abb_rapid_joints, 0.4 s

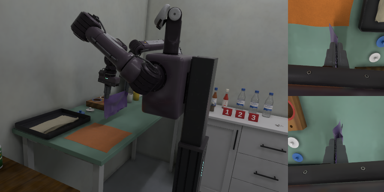R joints 141 54 -125 130 -77 20 71, 397 -224 176, 11 0 -99, -99 2 -11, 2. L joints 126 12 -106 111 -71 23 99, 400 -11 175, 12 1 -99, 99 -1 12, 2. Torso joints 711. Base. Camera -256 950 489, 39 -88 -25, -90 -43 8
T_ROB_R: MoveAbsJ [141.0,54.4,-124.8,129.8,-76.9,20.4,71.2], vmax, fine, tool0;
T_ROB_R: g_MoveTo 2.2;
T_ROB_L: MoveAbsJ [126.4,12.2,-105.6,111.4,-71.1,23.4,98.6], vmax, fine, tool0;
T_ROB_L: g_MoveTo 1.8;
Set_torso [711.2];
Set_base [0.0,0.0,0.0];

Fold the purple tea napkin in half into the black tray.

T_ROB_R: MoveAbsJ [136.7,42.7,-121.3,125.0,-71.0,18.7,78.8], vmax, fine, tool0;
T_ROB_R: g_MoveTo 5.2;
T_ROB_L: MoveAbsJ [127.8,21.6,-109.5,115.3,-71.4,19.4,92.4], vmax, fine, tool0;
T_ROB_L: g_MoveTo 0.0;
Set_torso [712.2];
